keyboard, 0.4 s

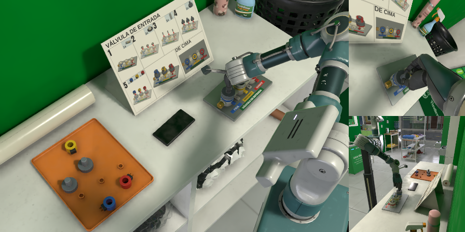R 202 1124 940, 1 100 -2, 12 2 99, 5, tips 15 32 124, 16 60 125, 7 44 72, -10 42 64, -22 41 57. Base. Camera 2127, 0 81 58, 100 -1 0

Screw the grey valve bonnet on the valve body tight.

> z8 thumb -8 -18 4 index 3 17 4
